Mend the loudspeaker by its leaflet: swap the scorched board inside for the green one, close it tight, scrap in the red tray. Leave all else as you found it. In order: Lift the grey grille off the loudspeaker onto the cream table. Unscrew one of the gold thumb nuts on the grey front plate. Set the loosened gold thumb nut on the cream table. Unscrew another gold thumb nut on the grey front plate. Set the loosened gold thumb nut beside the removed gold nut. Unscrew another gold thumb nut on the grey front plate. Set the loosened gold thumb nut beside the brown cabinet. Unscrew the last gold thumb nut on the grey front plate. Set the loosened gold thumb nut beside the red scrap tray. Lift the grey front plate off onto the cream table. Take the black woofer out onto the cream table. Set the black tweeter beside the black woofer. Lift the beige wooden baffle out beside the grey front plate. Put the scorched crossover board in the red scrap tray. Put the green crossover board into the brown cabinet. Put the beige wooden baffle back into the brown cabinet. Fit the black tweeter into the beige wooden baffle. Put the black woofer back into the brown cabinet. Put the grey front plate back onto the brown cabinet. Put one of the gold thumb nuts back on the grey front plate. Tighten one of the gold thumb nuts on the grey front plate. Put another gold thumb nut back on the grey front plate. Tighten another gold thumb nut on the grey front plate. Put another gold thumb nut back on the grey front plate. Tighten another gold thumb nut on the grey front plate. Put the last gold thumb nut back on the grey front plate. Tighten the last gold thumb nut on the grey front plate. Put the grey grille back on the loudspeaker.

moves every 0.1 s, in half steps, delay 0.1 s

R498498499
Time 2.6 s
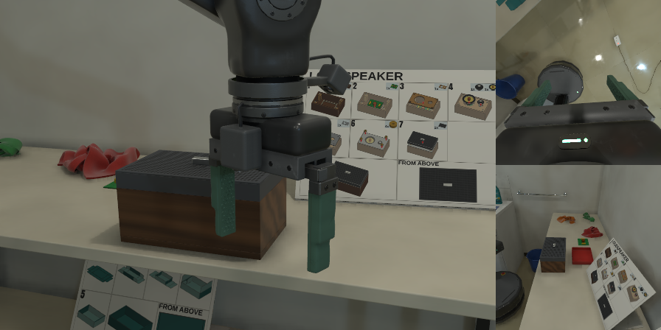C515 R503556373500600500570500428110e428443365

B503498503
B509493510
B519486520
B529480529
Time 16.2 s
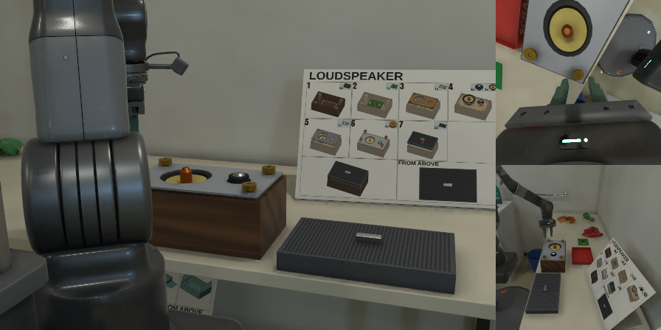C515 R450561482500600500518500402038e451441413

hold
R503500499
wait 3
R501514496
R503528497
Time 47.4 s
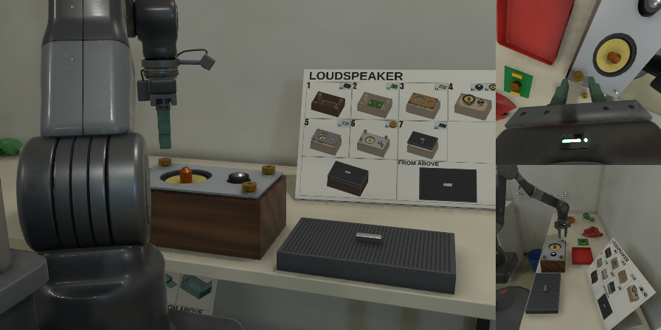C515 R459561507500600500518500402038e452448432

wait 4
R499498497
hold
hold
hold
R501512498
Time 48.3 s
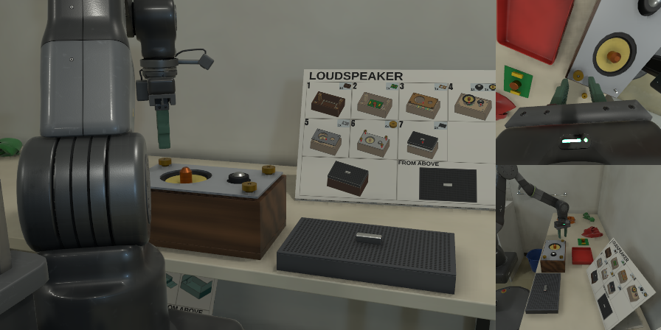C515 R459561507500600500518500402038e452448432

R499526497
R499532497
R499530496
R501524496
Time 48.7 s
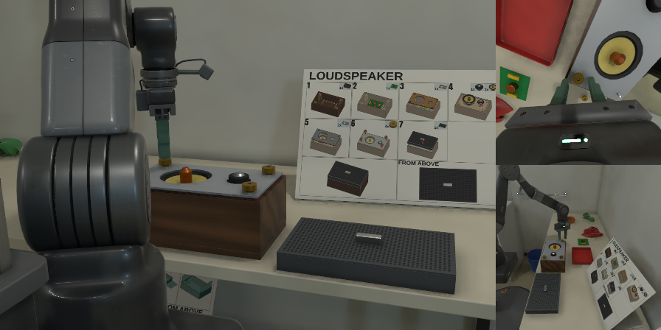C515 R459568507500600500518500402038e452450435

R501516498
R501508498
hold
hold
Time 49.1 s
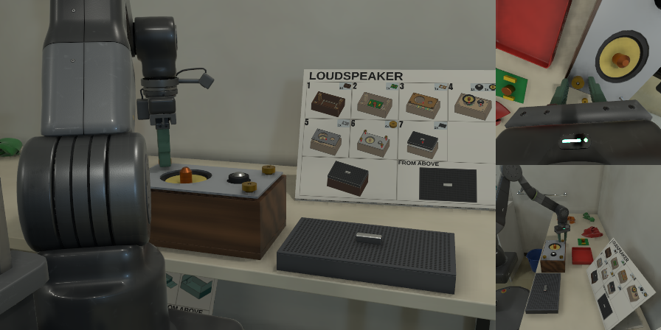C515 R459570507500600500518500402038e451450437

R501498498500500500462
hold
hold
hold
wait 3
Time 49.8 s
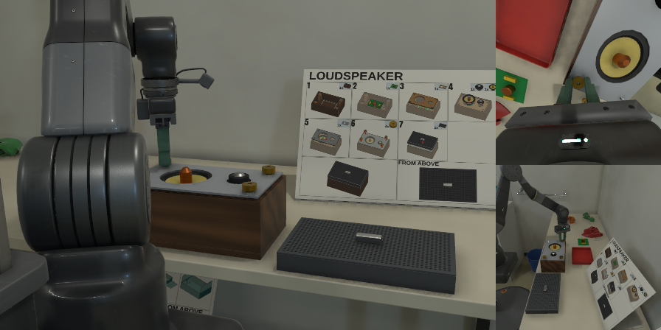C515 R459570507500600500518500402023e451450437

hold
R501498498500456500500
R501498498500412500500
R501498498500394500500
R501498498500392500500
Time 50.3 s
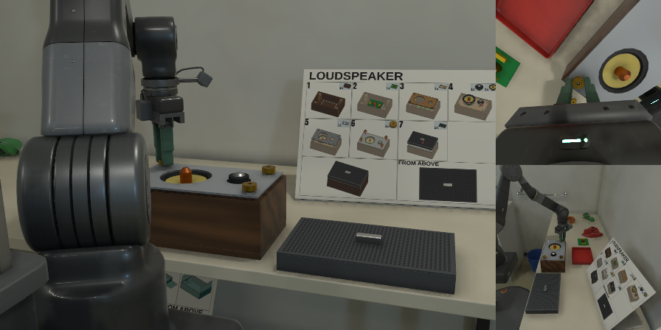C515 R459570507500600500571500430023e451450437

R501498498500392500500
R501498498500392500500
R501498498500392500500
R499498497500392500500
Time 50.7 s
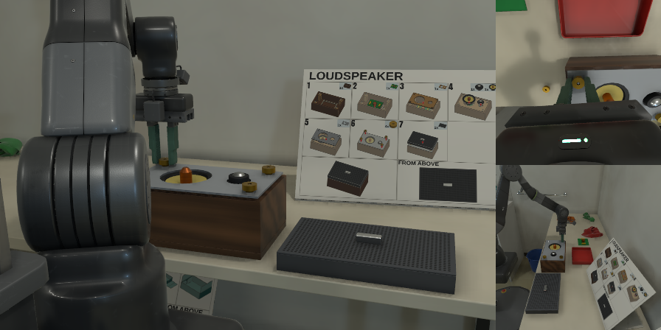C515 R459570507500600500600500503023e451450437

R499498497500392500500
R499498497500392500500
R499498497500392500500
R499498497500392500500
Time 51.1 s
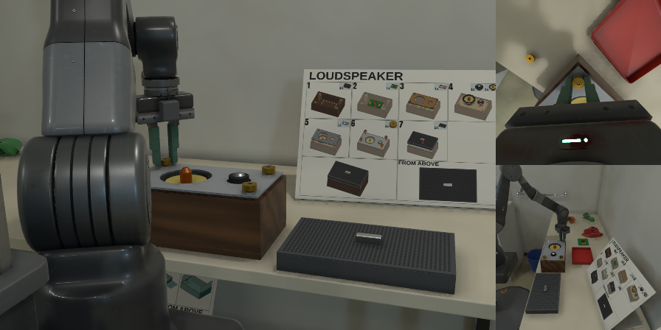C515 R459570507500600500575500566023e452450437

R499500497500392500500
R499500497500392500500
R499500497500392500500
R499500497500392500500
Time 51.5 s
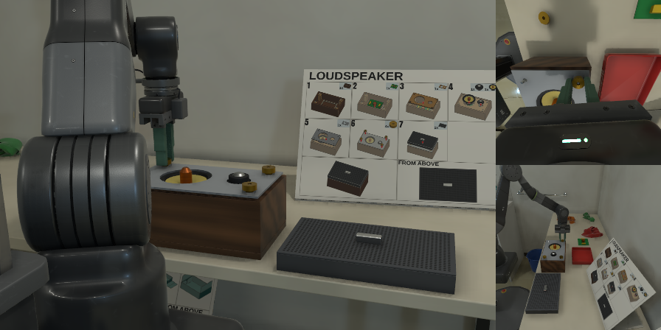C515 R459570507500600500494500600023e452450437

R497500497500392500500
R497500497500392500500
R497500497498392499500
R498500495498392499500
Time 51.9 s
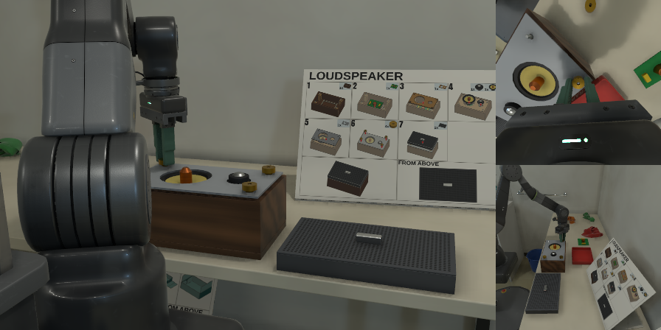C515 R459570507500600500424500565023e451450437

R499500496500392500500
R499500496500400500514
R499500496500436500511
hold
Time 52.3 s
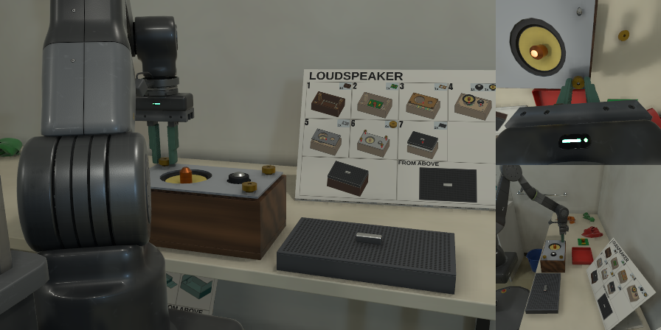C515 R459570507500600500401500513029e451450437

hold
R499500497498508499500
R501498498500546500500
R501498498500586500500
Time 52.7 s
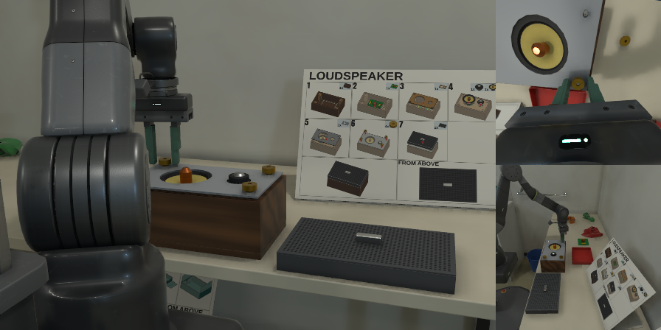C515 R459570507501600500404501526034e451450437

R501498498500606500500
R501498498500612500500
R501498498500612500500
R501498498500610500500
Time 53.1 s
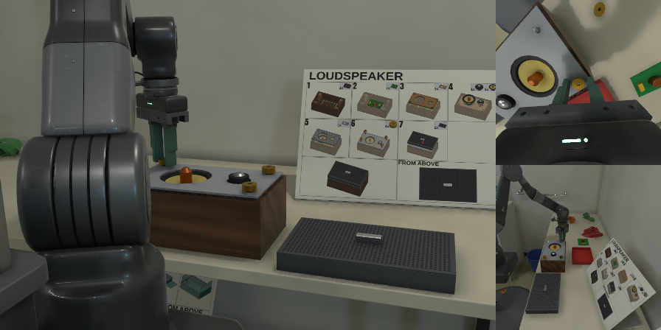C515 R459570507500600499461501592034e451450437

R501500498500610500500
R501498498500612500500
R501498498500612500500
R501498498500610500500
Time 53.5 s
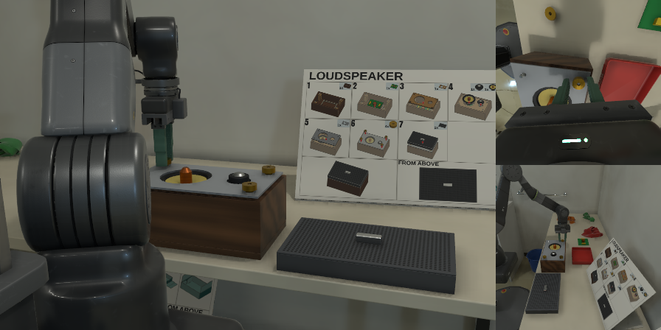C515 R459570507500600499542501591034e452450437

R501500498500610500500
R501498498501610498500
R499498497501612498500
R499498497500612500500
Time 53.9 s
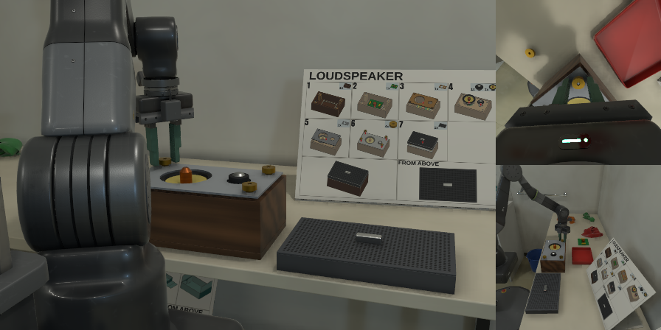C515 R459570507500600500595500531034e451450437

R501500498500610500500
R501498498502610501500
R501498498502610501500
R501498496500612500500
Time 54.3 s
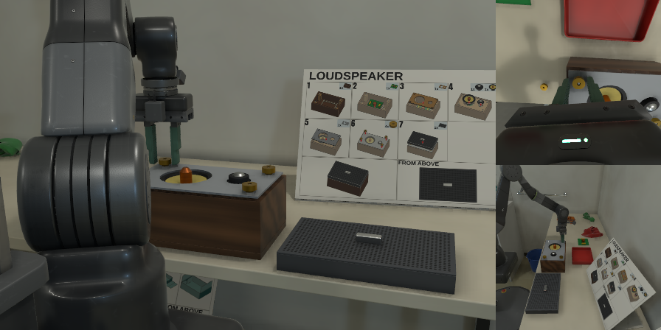C515 R459570507500600500588500452034e451450437

R501500498500612500500
R501498498500610500500
R501498498500610500500
R501498498500610500500
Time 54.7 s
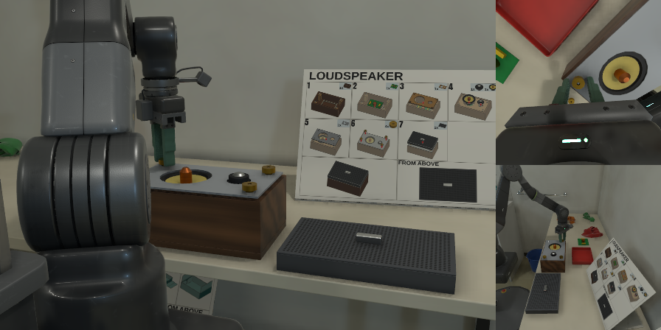C515 R459570507500600500534500406034e451450437

R501500498502610501500
R501498498502612501500
R501498498500612500500
R499498497500610500500
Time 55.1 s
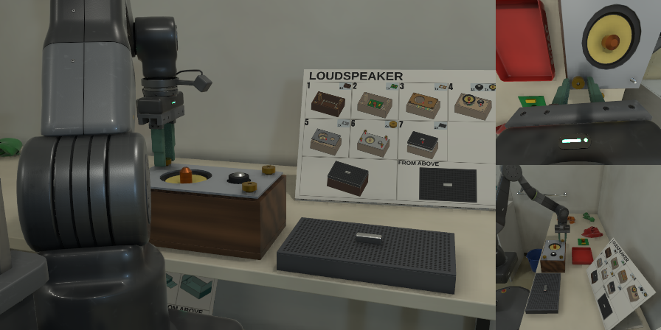C515 R459570507500600500445500416034e451450437

R499500497500610500500
R501498498500604500500
R501498498500566500500
hold
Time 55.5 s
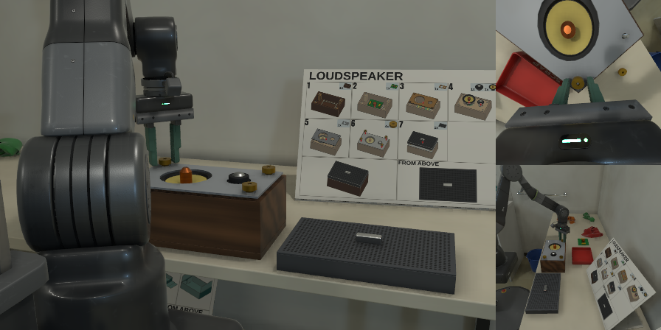C515 R459570507500600500408500460034e451450437

hold
R501498498500500500466
hold
hold
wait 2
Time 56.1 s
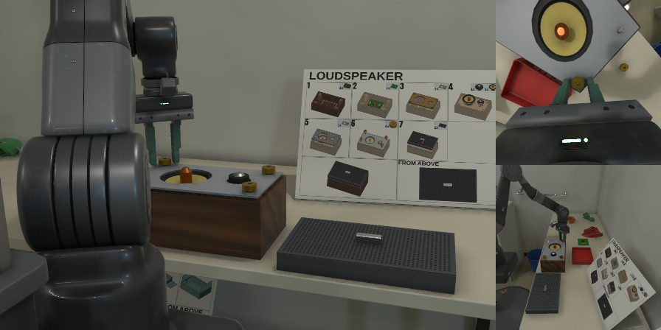C515 R459570507500600499408500462023e451450437

hold
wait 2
R501498498502454501500
R501498498502408501500
R501498498500390500500
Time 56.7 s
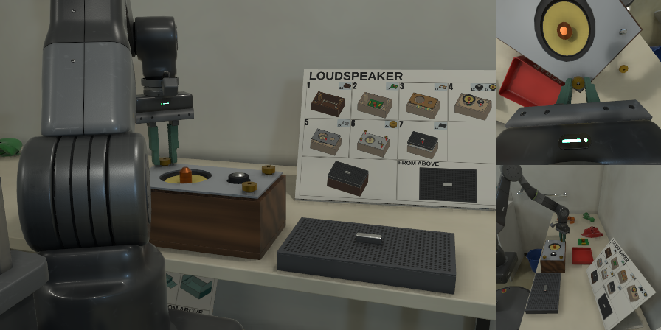C515 R459570507500600500419500442023e451450437

R501500498500390500500
R501500498500390500500
R501500498500390500500
R501500498500388500500
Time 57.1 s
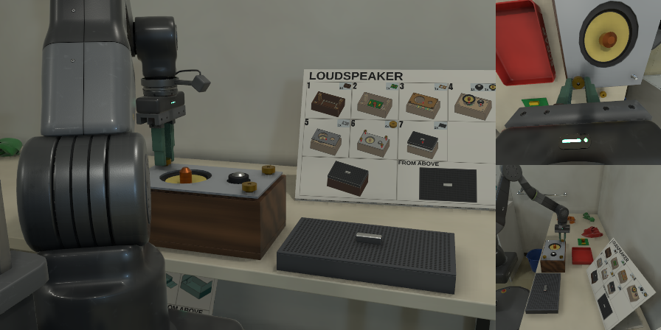C515 R459570507500600500487500401023e451450437

R501500498500388500500
R501500498500390500500
R501500498500390500500
R501500498500388500500
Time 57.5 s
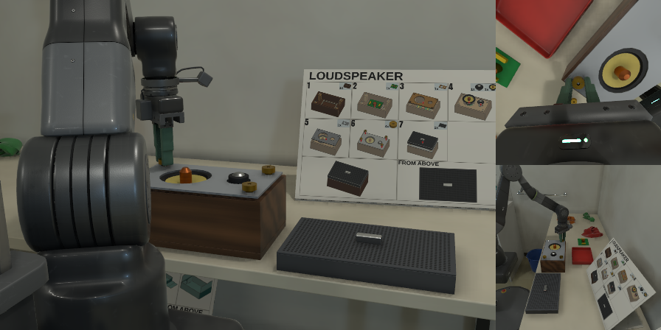C515 R459570507500600500564500423023e451450437

R501500498500388500500
R501500498500390500500
R501500498500390500500
R501500498500390500500
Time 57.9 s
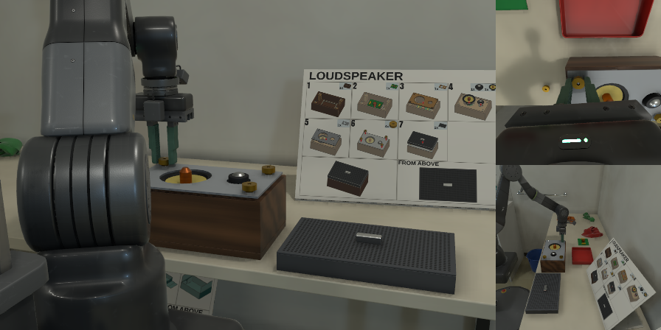C515 R459570507500600500600500494023e451450437

R501500498500388500500
R501500498500388500500
R501500498500390500500
R501500498500390500500
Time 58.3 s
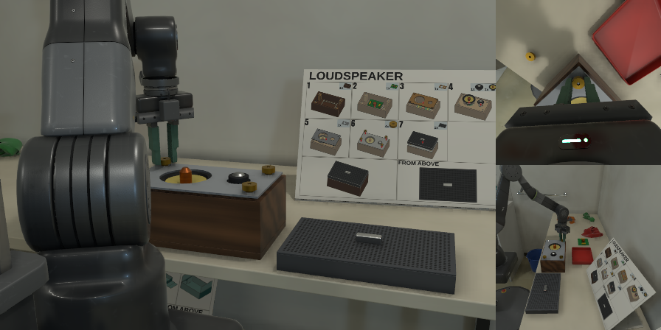C515 R459569507500600500565500576023e451450437

R499500497500388500500
R499500497500388500500
R499500497500390500500
R501500498500390500500
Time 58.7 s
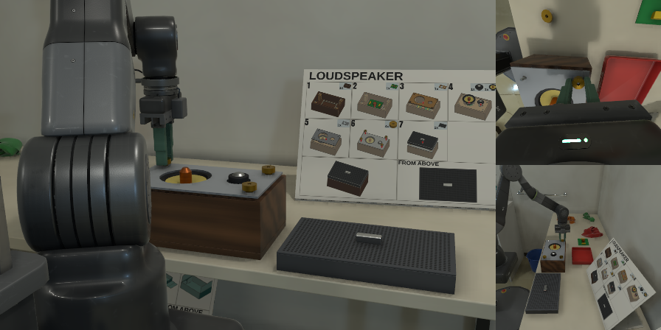C515 R459569507500600500488500599023e451450437

R501500498500388500500
R501500498500388500500
R499500497500390500500
R499500497500390500500
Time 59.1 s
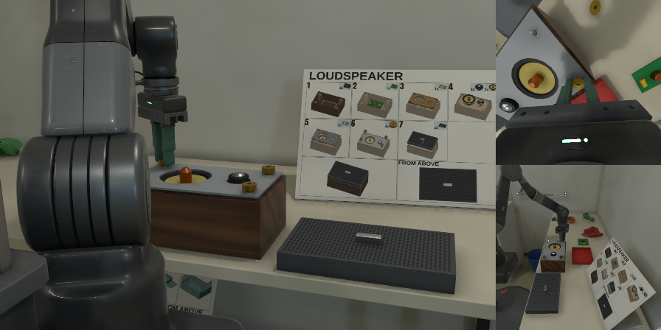C515 R459569507500600500425500567023e451450437

R499500497500396500514
R501500498500434500511
R501500498500476500500
hold
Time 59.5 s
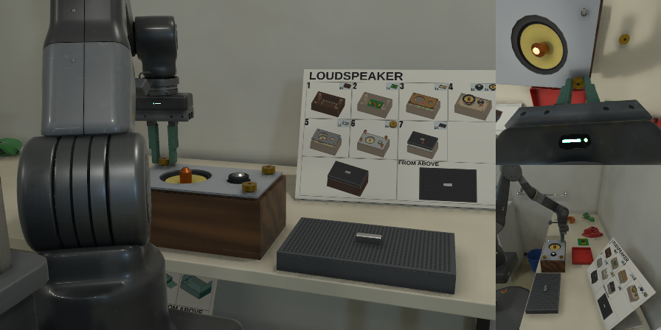C515 R459569507500600500401500513023e451450437

hold
hold
R501498498500508500500
R501498498500546500500
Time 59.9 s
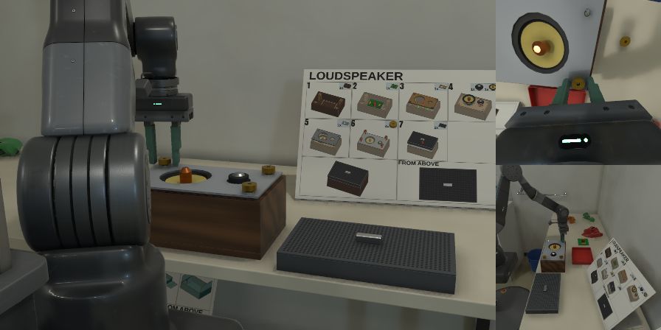C515 R459570507500600500401500514034e451450437

R501498498500586500500
R501498498500606500500
R499500496500610500500
R499500496500612500500
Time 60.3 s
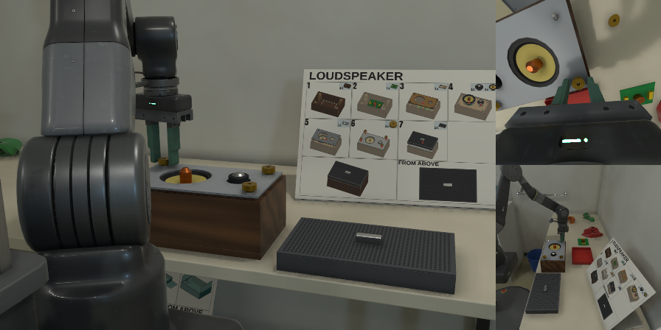C515 R459570507500600500428500569034e451450437

R501498498500612500500
R501498498500610500500
R501498498500610500500
R501498498500612500500
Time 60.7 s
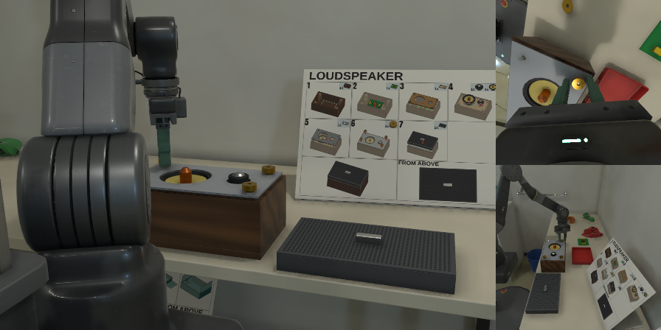C515 R459570507500600500501500600034e452450437

R501498498500612500500
R501498498500610500500
R501498498500610500500
R501500498500610500500
